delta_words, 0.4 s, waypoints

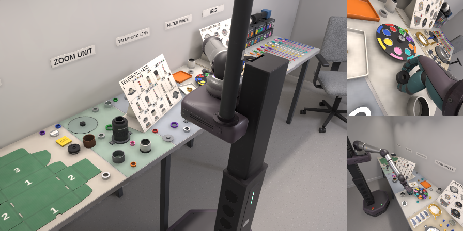R 313 1040 1793, 0 100 0, 23 0 97, 39, tips 15 18 125, 24 72 126, 6 72 126, -10 40 66, -21 39 59. Base. Camera 1056, 2 57 82, 100 -3 0

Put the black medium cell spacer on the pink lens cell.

R up 6 near 1 close 17t501516497i499492498m500493497r500500495l501501496 B500500500
